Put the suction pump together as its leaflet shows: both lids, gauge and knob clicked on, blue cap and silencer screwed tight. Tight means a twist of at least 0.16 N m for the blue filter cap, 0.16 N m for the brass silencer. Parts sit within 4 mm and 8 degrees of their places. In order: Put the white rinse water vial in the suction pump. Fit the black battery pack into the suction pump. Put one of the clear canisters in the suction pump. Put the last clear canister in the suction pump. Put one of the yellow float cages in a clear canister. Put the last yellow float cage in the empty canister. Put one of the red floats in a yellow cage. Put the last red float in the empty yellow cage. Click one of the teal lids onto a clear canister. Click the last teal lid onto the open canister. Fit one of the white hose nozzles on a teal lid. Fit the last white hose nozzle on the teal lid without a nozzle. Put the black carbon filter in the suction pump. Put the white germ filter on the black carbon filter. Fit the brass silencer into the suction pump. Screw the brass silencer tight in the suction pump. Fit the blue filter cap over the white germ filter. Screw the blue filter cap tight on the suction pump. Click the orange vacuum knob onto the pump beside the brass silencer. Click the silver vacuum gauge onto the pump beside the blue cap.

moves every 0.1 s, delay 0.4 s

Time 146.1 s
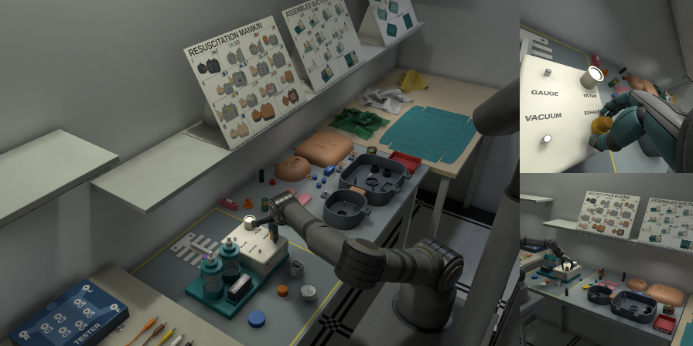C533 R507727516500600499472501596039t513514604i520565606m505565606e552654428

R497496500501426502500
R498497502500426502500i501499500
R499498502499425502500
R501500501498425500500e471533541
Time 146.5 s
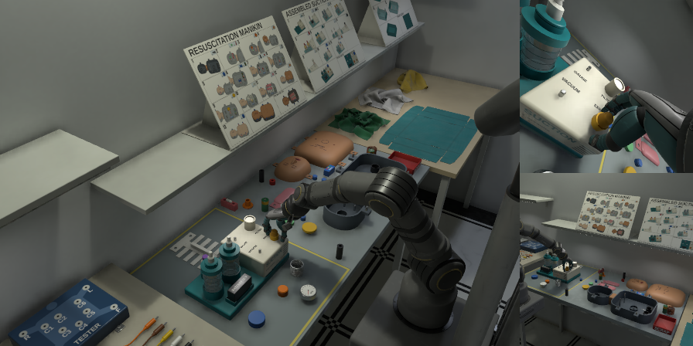C533 R508728516502600499415502553039t512514604i519566606m505565605e569636455

R502500500498425500500i499500500
R502501500498426499500t500503500i499496500m500496500
R502501501498426499500t500505500i500494500m500494500
R502501501498432499500t500505500i500494500e477547530
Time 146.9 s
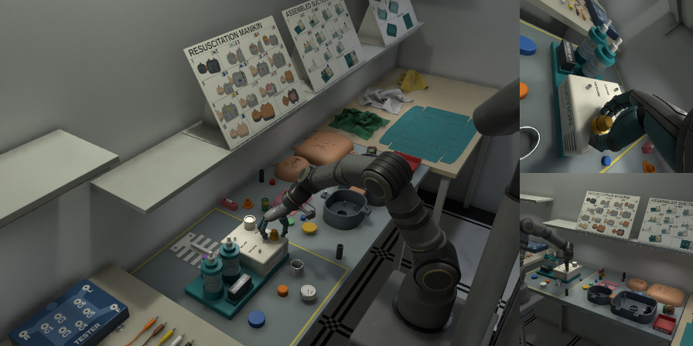C533 R507727516500600502403501476039t512514604i521565606m505565606e563641467

R502501501498451499500t500505500i500494500m500494500
Rt500504500i500494500m500494500
Rt500504500i500499500m500494500
Rt500504500m500500499
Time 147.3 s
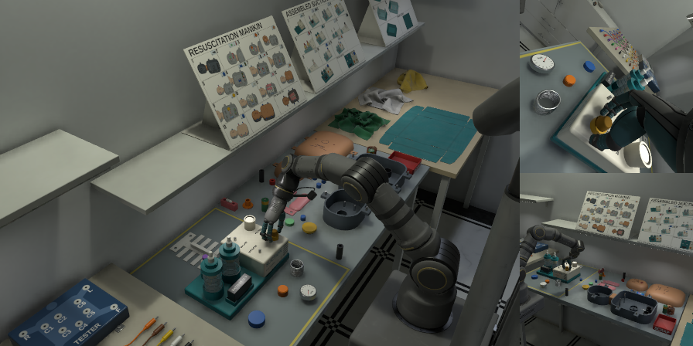C533 R507727516500600502451501413031t513517604i520560606m505561606e555655479

Rt500500499i500498499m500498499
Rt501506499i499494499m500495498
R501500500500514500500t501511497i499491498m500491497
R501500501501535500500t502516496i499490498m500489497
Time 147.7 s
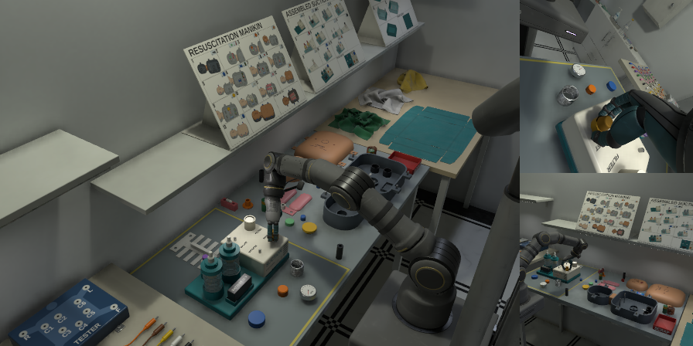C533 R507727516500600500481500402023t513521605i520557606m505556606e553660481

R501499501501555500500
R500499501501567500500e521457470
R501499501500572500500m499490496
R501500501500574501500
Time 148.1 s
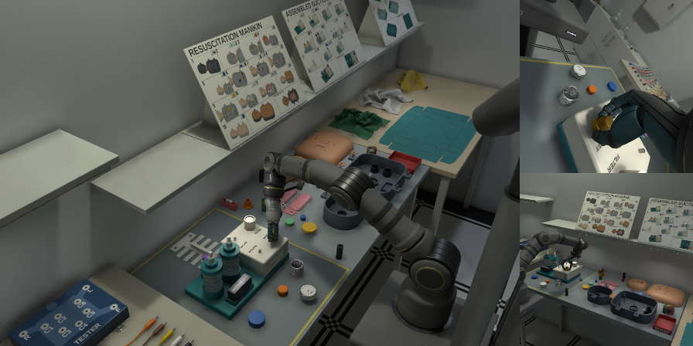C533 R507727516500600500476500403020t512522604i520555605m505556605e554658480

R501500501500574501500
R502500501500574501500e527470460
R502500501500572500500
R502500501500570500500
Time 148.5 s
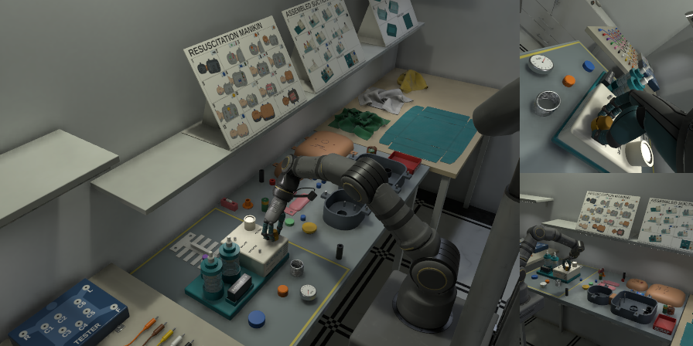C533 R507727516501600501419501441020t513522604i521554606m505555606e561644470

R502501500500568500500
R502502500500566500500e480511440
R502502501501564500500
R501500501502564500500t500513496i498491497
